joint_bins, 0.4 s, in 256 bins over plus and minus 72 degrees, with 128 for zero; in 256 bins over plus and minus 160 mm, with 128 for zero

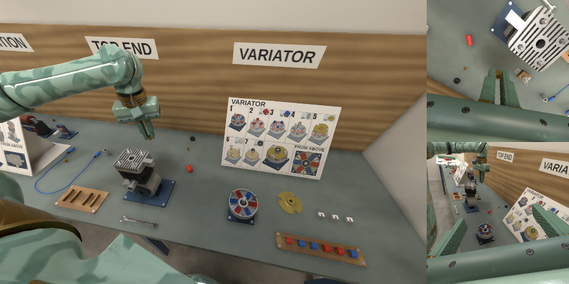R joints 10 38 29 131 -89 97 -87, 353 -235 352, 25 96 -12, 91 -19 36, 110. L joints 105 80 -89 121 134 -118 119, 387 380 237, 1 0 -100, -63 78 -1, 9. Torso joints 322. Base. Camera 146 35 561, 65 30 -70, 43 -90 0

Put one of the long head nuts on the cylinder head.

128 128 128 128 128 128 128 255 135 139 130 146 140 120 171 0 128 128 128 128
